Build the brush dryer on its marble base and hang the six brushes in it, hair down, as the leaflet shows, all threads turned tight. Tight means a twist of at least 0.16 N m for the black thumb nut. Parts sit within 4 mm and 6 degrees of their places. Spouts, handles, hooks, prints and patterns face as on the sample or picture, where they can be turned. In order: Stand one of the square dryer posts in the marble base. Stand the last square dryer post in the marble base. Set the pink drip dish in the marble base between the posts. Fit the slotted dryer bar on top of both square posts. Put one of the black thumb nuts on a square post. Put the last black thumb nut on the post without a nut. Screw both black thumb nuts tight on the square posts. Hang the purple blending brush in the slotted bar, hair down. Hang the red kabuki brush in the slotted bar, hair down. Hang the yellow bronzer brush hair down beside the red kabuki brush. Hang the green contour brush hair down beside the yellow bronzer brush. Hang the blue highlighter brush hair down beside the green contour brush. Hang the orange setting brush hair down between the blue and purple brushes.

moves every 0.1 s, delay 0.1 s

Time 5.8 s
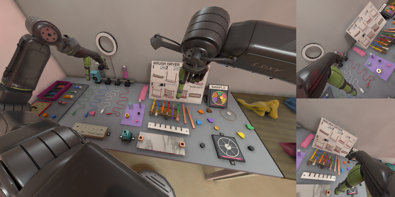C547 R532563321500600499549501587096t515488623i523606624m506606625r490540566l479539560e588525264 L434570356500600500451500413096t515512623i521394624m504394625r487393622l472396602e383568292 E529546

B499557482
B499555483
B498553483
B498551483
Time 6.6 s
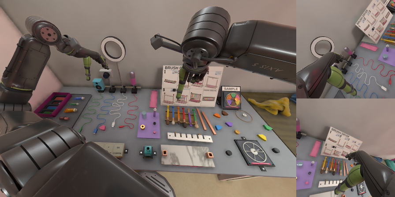C547 R532563321500600499549501587096t515488623i523606624m506606625r490540566l479539560e590525264 L435570356500600500451500413096t515512623i521394624m504394625r487393622l472396602e385568290 E529546

B499537488
B498534489
B498530490
B499526492
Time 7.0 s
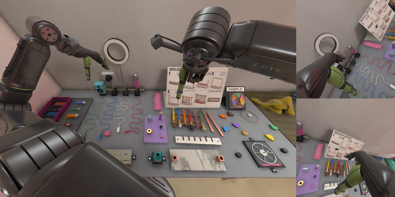C547 R532563320500600499549501587096t515488623i523606624m506606625r490540566l479539560e590524264 L435570356500600500451500413096t515512623i521394624m504394625r487393622l472396602e384568290 E529546

B499522493
B499519494
B499515495
B500511496
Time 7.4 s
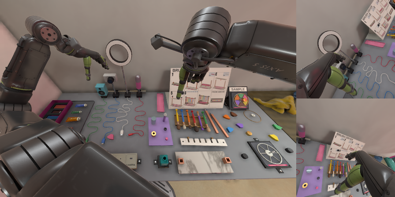C547 R532563320500600499549501587096t515488623i523606624m506606625r490540566l479539560e588525264 L435570356500600500451500413096t515512623i521394624m504394625r487393622l472396602e383568292 E529546

B500507498
hold
hold
hold
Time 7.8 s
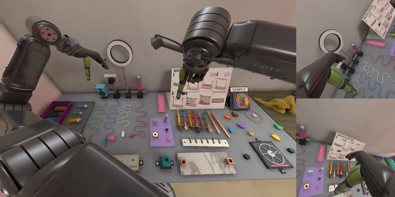C547 R532563320500600499549501587096t515488623i523606624m506606625r490540566l479539560e588524264 L435570356500600500451500413096t515512623i521394624m504394625r487393622l472396602e383568292 E529546

R512508501501503501500t500511501i500485501m500488500e504496495 L500488501500503500500
R523517505501507502500e511499492 L499477506500507499500
R533524507501510503500t500514501i500488500m500488500e518510492 L501468508500510499500
R539529509501512504500t500512500i501489500m500488500 L503463508501511500500
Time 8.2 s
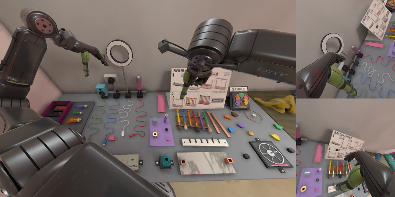C547 R540570323498600500556501583078t515500624i523590625m506594625r490540566l479539560e593526261 L434562358501600499443500418096t515512623i521394624m504394625r487393622l472396602e383561295 E529546

R541533509501513503500t500512500i501488500m500488500 L504460507501512501500
R540533509501512502500t500512500i500488500m500488500 L505460506500511501500
R538533510501512502500t500511500i500488500m500488500 L504467505500509500500
R537533511501512502500t500510500i500488500m500488500 L502475504500507499500
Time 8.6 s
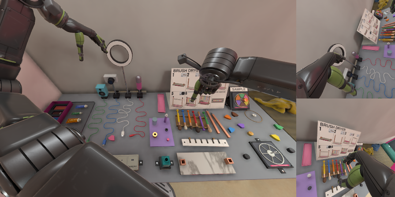C547 R557585328493600502571503571048t515514625i524576626m506579626r490540566l479539560e600535258 L435546362500600499431500428096t515512623i521394624m504394625r487393622l472396602e386546299 E529546

R537534511500512501500t500509500i500489500m500488500 L501486501500504499500
R536535511500512500500t500510500i500494500m500495500 L501495499501502500500
R537534511500513500500t500509500i500497500m500495500
R537534512501513499500t500504499i499496499m500496499r500500499l500500499
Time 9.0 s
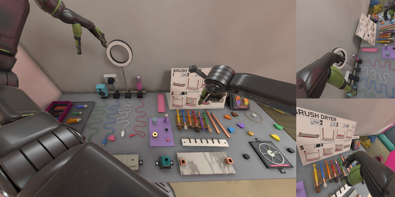C547 R573600333493600503583504556026t515526625i524565626m506568626r490540566l479539560e604544258 L436543362500600500428500431096t515512623i521394624m504394625r487393622l472396602e387543300 E529546

R537534511501513498500t501515495i499491497m500489496r500500497l500500497
R536534510501514497500t500505499i500498499m500498499r500500499l500500499
R536535508501515497500t501512497i500496499m500496499r500500498l501500499
R535536505501515498500t499492502i500505501m500504502r500500502l501500502
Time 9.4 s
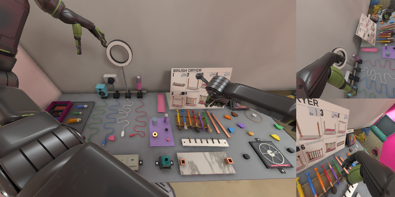C547 R589616338497600504593501538010t516536622i523560624m506562624r490540565l479539558e603553260 L436543362500600500428500431096t515512623i521394624m504394625r487393622l472396602e386543300 E529546

R535537501502515499500t499493502i500505501
R534538499503514500500l500500501
R533539498503514500500
R531538497502513501500
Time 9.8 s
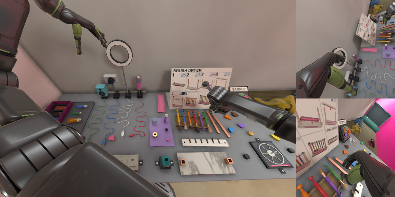C547 R604633339499600508599500516021t515529624i523565625m506565625r490540566l479539560e601563260 L436543362500600500428500431096t515512623i521394624m504394625r487393622l472396602e386543300 E529546

R525536498502511501500
R519532499502509500500
R511524499501505500500
R505516499
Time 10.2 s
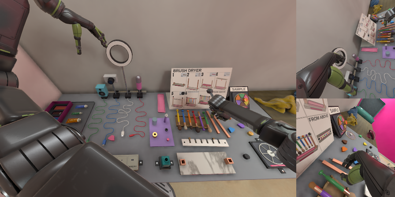C547 R612646339499600509600501504021t515529624i523565625m506565625r490540566l479539560e598570261 L436543362500600500428500431096t515512623i521394624m504394625r487393622l472396602e386543300 E529546

R501507499
hold
hold
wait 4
R501498497 L500498497
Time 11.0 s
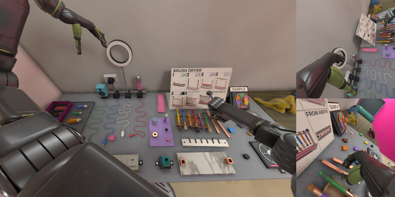C547 R612649339499600510600501503021t515529624i523565625m506565625r490540566l479539560e596573262 L436543362500600500428500431096t515512623i521394624m504394625r487393622l472396602e386543300 E529546

L500497497
hold
hold
hold
R500504499500501500500
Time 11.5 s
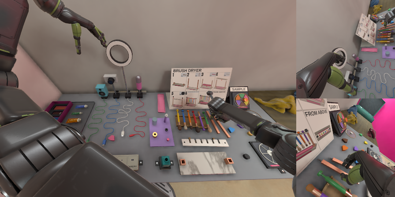C547 R613649338499600510600501503021t515529624i523565625m506565625r490540566l479539560e597572262 L436542362500600500428500431096t515512623i521394624m504394625r487393622l472396602e386543300 E529546

R501510500
R502513500
R501512500
R500510499
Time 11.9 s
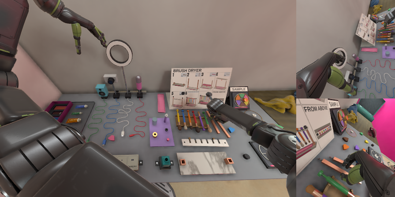C547 R613653339499600509600501502021t515529624i523565625m506565625r490540566l479539560e595575263 L436542362500600500428500431096t515512623i521394624m504394625r487393622l472396602e386543300 E529546

R501507499500500499500
R500503499
R500502498
hold
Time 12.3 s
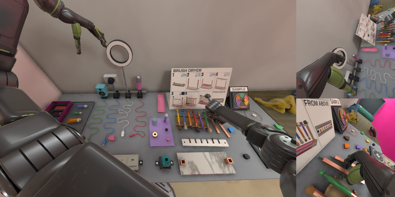C547 R613656339500600509600500502020t515529624i523565625m506563624r490540566l479539560e593577264 L436542362500600500428500431096t515512623i521394624m504394625r487393622l472396602e387543300 E529546

Rm501502501
Rt500505500i500497500m500498501
R500501499500501501500m500497501
R500501499i500497500m500497501
Rt500499500i500497500m500496500
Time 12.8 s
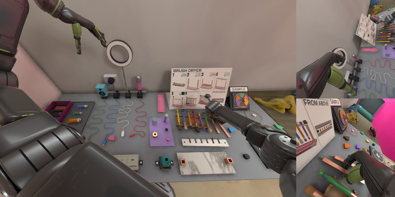C547 R613656339500600509600500501014t515532624i523562625m506561625r490540566l479539560e592577264 L436542362500600500428500431096t515512623i521394624m504394625r487393622l472396602e387543300 E529546

Ri500497500m500501500
Ri500497500m500501500
Ri500496500
hold
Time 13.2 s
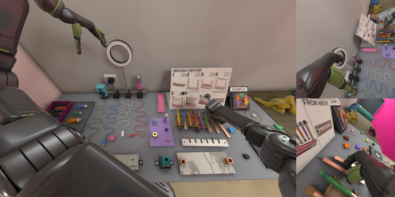C547 R613656339500600509600500501014t514531624i523559625m506560625r490540566l479539560e592577264 L436542362500600500428500431096t515512623i521394624m504394625r487393622l472396602e387543300 E529546

Rt501502500i500501500
Rt501509498i500499499m500498499r500500499l500500499
Rt502515496i499495498m500495498r500500497l500500497
Rt502517494i499492497m500493497l501500497
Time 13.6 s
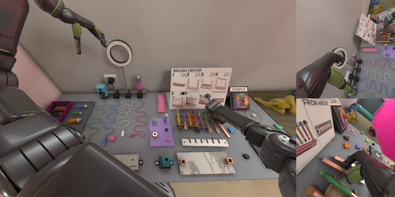C547 R613656339500600509600500501011t515533624i524559625m506559624r490540566l479539559e592577264 L436542362500600500428500431096t515512623i521394624m504394625r487393622l472396602e387543300 E529546

Rt502515495
Rt501514495m500496498l501499498
hold
Rm499496499l501499498
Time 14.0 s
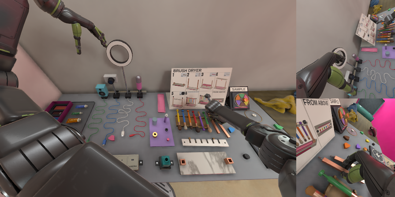C547 R613656339500600509600500501009t515534624i524558625m507559624r490540563l479539556e592577264 L436542362500600500428500431096t515512623i521394624m504394625r487393622l472396602e387543300 E529546

hold
hold
hold
hold
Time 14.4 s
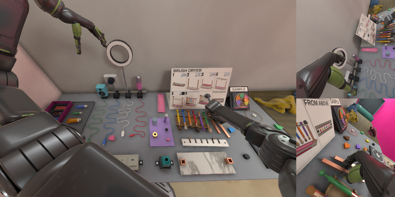C547 R613656339500600509600500502009t515535624i524558625m506559625r490540563l480538555e592577264 L436542362500600500428500431096t515512623i521394624m504394625r487393622l472396602e387543300 E529546

hold
hold
R501494498500499500500
R501486498
R501477498l500499500
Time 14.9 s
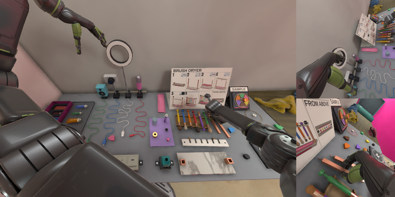C547 R613654339500600509600500502009t514535623i524558625m506560625r490540563l480538555e594576263 L436542362500600500428500431096t515512623i521394624m504394625r487393622l472396602e386543300 E529546

R500472497502499502500
R504471494504498505500
R507473491506496509500
R510481488508495513500
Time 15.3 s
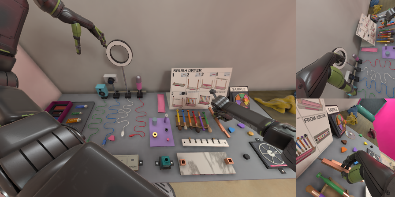C547 R614644338495599513600504505009t514535623i524558625m506560625r490540563l479537555e600570260 L436542362500600500428500431096t515512623i521394624m504394625r487393622l472396602e387543300 E529546

R511490487509494515500
R511494487509494516500
R511494487509494516500
R511494487510494516500
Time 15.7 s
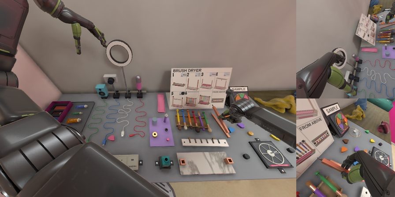C547 R618639333469592525595527517009t514535623i524558625m506560625r490540563l479537555e615567242 L435542362500600500428500431096t515512623i521394624m504394625r487393622l472396602e386543300 E529546

R511495486510494515500
R511495485510495515500
R510494484511496514500
R509494482513498513500
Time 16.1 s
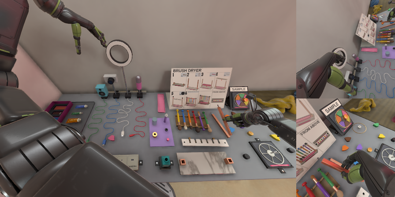C547 R621637328448578536585544529009t514535623i524558625m506560625r490540563l479537555e621570229 L435542362500600500428500431096t515512623i521394624m504394625r487393622l472396602e386543300 E529546

R508493479515499512500
R506492477516501510500
R506491477516502509500
R505491477517502509500
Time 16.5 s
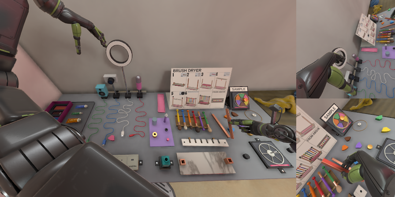C547 R624633320438559552578548539009t514535623i524558625m506560625r490540563l479537555e624573212 L435542362500600500428500431096t515512623i521394624m504394625r487393622l472396602e386543300 E529546

R505492477517503509500
R503492478517504508500
R502492479517505507500
R500491481517507504500
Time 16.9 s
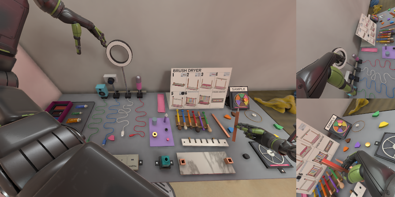C547 R625629311436536568575546547009t514535623i524558625m506560625r490540563l479537555e623576197 L435542362500600500428500431096t515512623i521394624m504394625r487393622l472396602e386543300 E529546

R497491483516509501500
R494490486515510499500
R492490488515511497500
R489490485514513497500e497499485
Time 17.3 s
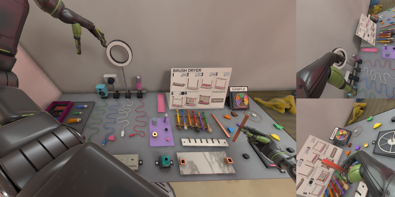C547 R625625306446521581582536545009t514535623i524558625m506560625r490540563l479537555e621578188 L435542362500600500428500431096t515512623i521394624m504394625r487393622l472396602e386543300 E529546

R486491479511514497500e497497485
R483492472507516498500e498492484
R480493466504518499500
R479494463502519499500
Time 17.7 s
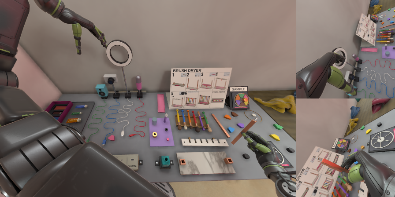C547 R618621295470511595593527527009t514535623i524558625m506560625r490540563l479537555e620575180 L435542363500600500428500431096t515512623i521394624m504394625r487393622l472396602e386543300 E529546

R478495462500519500500
R478498462499518500500
R479502465499516500500
R486505477501511500500
